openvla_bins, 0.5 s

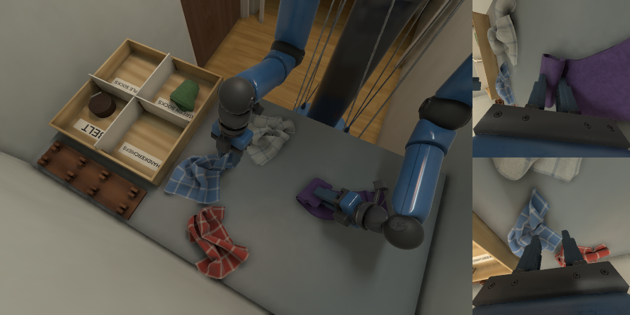R -20 -3 666, -9 55 83, 82 52 -25, 39. L 252 113 701, -49 -21 84, 52 71 48, 22. Base. Camera 731, -4 -37 -93

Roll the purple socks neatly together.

128 128 128 128 128 128 105 134 132 123 125 131 127 67 128 128 128
